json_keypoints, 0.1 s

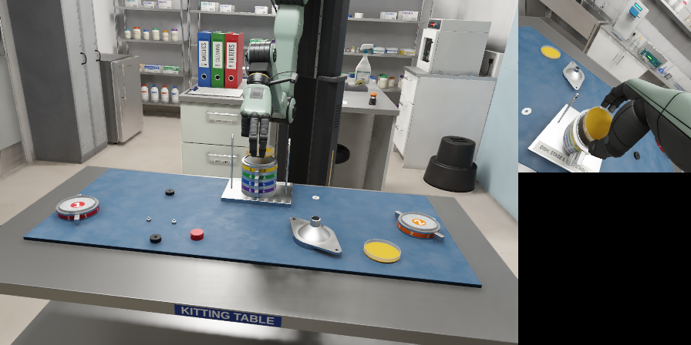R 467 175 162, 1 0 -100, 87 49 1, 75, tips 20 9 148, 31 103 150, 8 103 150, -13 50 71. Base. Camera 1317 778 510, -75 -53 -38, -59 81 4
{"arm": {"points": [465.9, 174.6, 281.9, 425.3, 151.8, 161.5, 507.9, 198.5, 162.2], "thumb": [20.0, 8.7, 148.5], "index": [30.9, 102.9, 149.9], "middle": [8.1, 102.6, 150.1], "ring": [-13.4, 50.3, 70.7]}, "base": [0.0, 0.0, 0.000]}

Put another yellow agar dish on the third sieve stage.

{"arm": {"points": [465.9, 174.6, 272.6, 431.6, 155.4, 152.3, 501.5, 194.9, 152.9], "thumb": [19.6, 13.9, 148.5], "index": [30.8, 100.1, 150.0], "middle": [8.1, 99.9, 149.9]}, "base": [-0.1, 0.0, -0.001]}
